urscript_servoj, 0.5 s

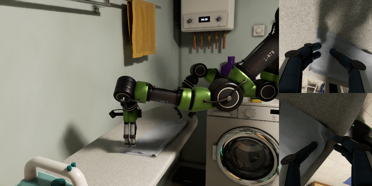R joints -23 12 104 8 -77 168, 540 -6 926, -1 0 -100, -81 -59 1, 34, tips 0 -26 146, 12 25 147, -12 25 147. L joints 21 36 65 39 -102 92, 654 376 919, -1 2 -100, 26 -96 -3, 18, tips 0 18 146, 12 -17 147, -12 -18 147. Torso joints 658. Camera 218 1182 1318, 43 -88 -22, -90 -43 -4
servoj([-0.4060, 0.2028, 1.8071, 0.1470, -1.3375, 2.9365]) # right
rq_move(186) # right
set_thumb([0.000, -0.026, 0.146]) # right
set_index([0.012, 0.025, 0.147]) # right
set_middle([-0.012, 0.025, 0.147]) # right
servoj([0.3729, 0.6300, 1.1297, 0.6864, -1.7837, 1.6037]) # left
rq_move(218) # left
set_thumb([0.000, 0.018, 0.146]) # left
set_index([0.012, -0.017, 0.147]) # left
set_middle([-0.012, -0.018, 0.147]) # left
set_torso([0.658])

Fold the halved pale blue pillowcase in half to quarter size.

servoj([-0.3955, 0.1723, 1.8024, 0.1548, -1.3039, 2.9213]) # right
rq_move(178) # right
set_thumb([0.000, -0.028, 0.146]) # right
set_index([0.012, 0.027, 0.147]) # right
set_middle([-0.012, 0.027, 0.147]) # right
servoj([0.3621, 0.6229, 1.1077, 0.6824, -1.7542, 1.5931]) # left
set_middle([-0.012, -0.017, 0.147]) # left
